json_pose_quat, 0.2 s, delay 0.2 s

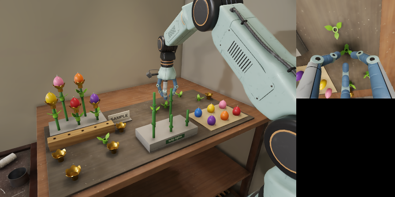R 496 -322 81, 0 1 -100, 41 -91 -1, 30, tips 0 -23 147, 20 12 147, -19 11 147. Base. Camera 31 407 452, 57 -71 -41, -79 -62 -2
{"arm": {"position": [0.496, -0.322, 0.081], "rotation": [0.003, -0.977, -0.212, 0.001], "gripper": 0.030, "thumb": [0.000, -0.023, 0.147], "index": [0.020, 0.012, 0.147], "middle": [-0.019, 0.011, 0.147]}, "base": [0.000, 0.000, 0.000]}

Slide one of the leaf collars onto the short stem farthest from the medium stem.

{"arm": {"position": [0.500, -0.323, 0.060], "rotation": [0.000, -0.978, -0.209, 0.001], "middle": [-0.020, 0.011, 0.147]}}
